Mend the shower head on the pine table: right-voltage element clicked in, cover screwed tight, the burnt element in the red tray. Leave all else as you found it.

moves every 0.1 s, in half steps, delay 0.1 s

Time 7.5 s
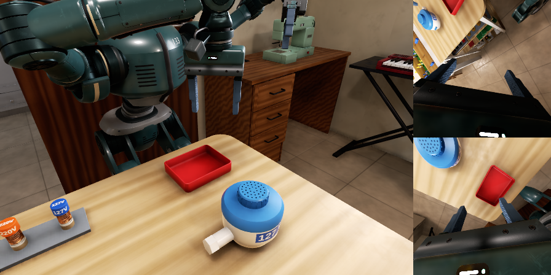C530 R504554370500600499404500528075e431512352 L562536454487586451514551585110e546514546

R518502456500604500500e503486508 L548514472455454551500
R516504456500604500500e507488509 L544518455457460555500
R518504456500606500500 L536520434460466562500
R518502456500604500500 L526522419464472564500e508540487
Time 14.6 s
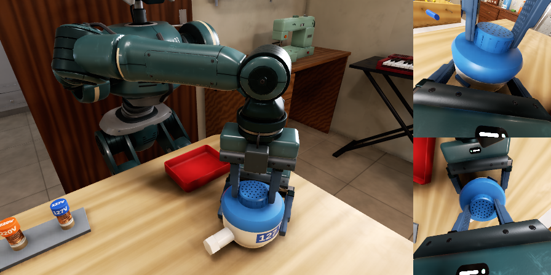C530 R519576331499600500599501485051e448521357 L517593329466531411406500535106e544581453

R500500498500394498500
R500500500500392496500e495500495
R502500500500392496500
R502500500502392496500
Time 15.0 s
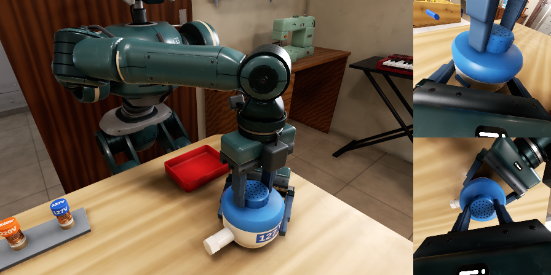C530 R518576331499600499579501561051e448522356 L517593329466531411407501535106e544581453

R502500500502394498500
R500498500502394498500
R500498500502394498500
R500498500502392498500
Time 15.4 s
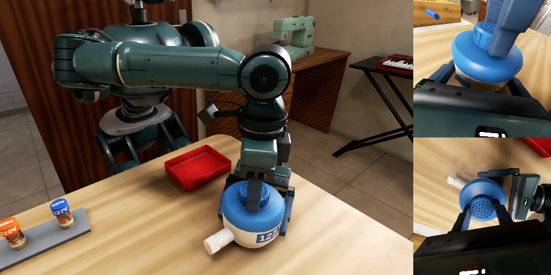C530 R519576331499600499509501600051e448523356 L517594329466531411407500536106e544581453

R500498500502394498500
R500498500502392498500
R500498500502392500500
R500498500502394500500
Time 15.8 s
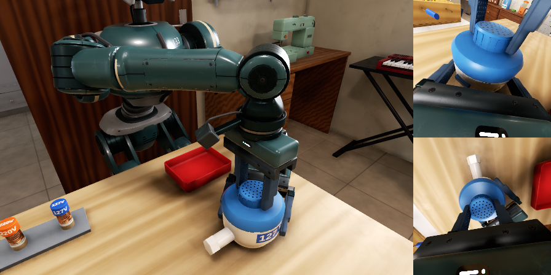C530 R519576331500600499434501575051e447525355 L517594329466531411407500535106e544581453

R500498500502394500500e500502502
R500498500500392500500
R500498500500394500500
R500498500500394500500
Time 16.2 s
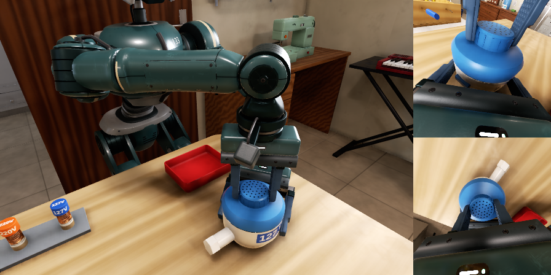C530 R519576331500600500400500494051e447526354 L517594329466531411406500535106e544581453

R498498500500392500500
R498498500500394500500
R500498500500410500500
R500498500500430500515
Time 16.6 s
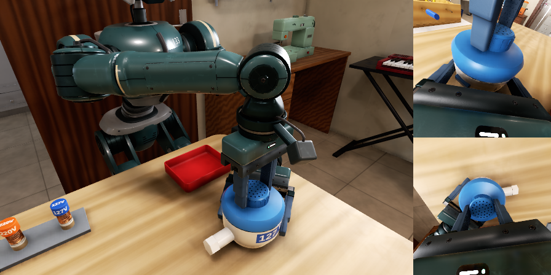C530 R519576331500600500427500432051e447527354 L517594329466531411406500535106e544581453

R500498500500462500500
hold
hold
R500502502500500500500
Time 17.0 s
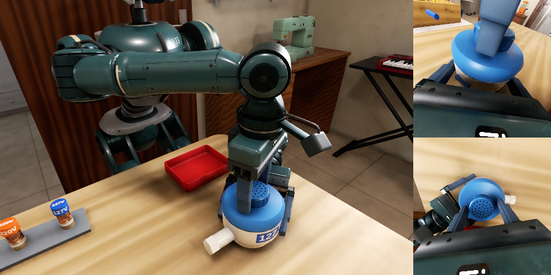C530 R519575331500600500445500416066e447528354 L517594329466531411407500536106e544581453

hold
R500500500
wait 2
R500500500500526500500
R500500500500554500500e500492502
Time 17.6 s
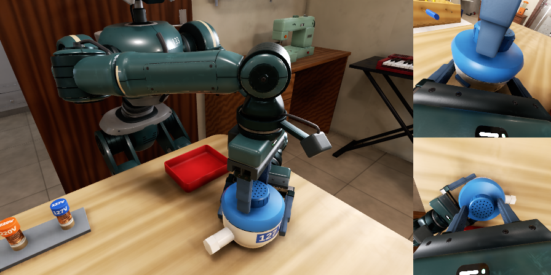C530 R519575331500600500445500416066e447528354 L517594329466531411407500536106e544581453

R500500500500576500500
R500500500500592500500
R500500500500600500500
R500500500500602502500
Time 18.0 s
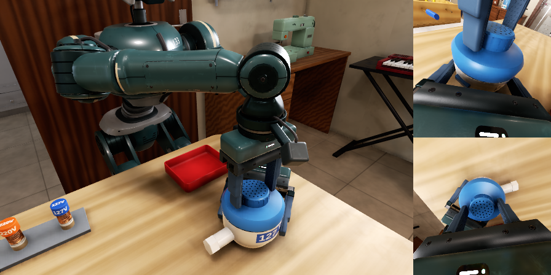C530 R519575331500600500406500465066e447526354 L517594329466531411407500536106e544581453

R500500500502604502500
R500500500502600500500
R500500500500602500500
R500500500500602502500
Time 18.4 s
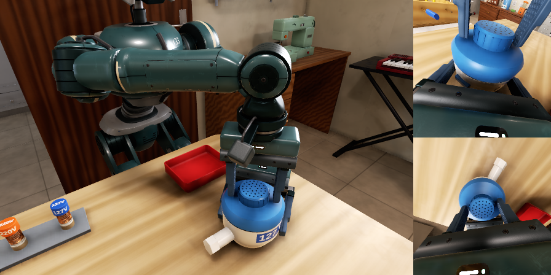C530 R519575331500600500405500531066e447526355 L517594329466531411407500536106e544581453

R500500500500600502500e500488504
R500500500500602500500
R500500500500602500500
R500500500500600502500
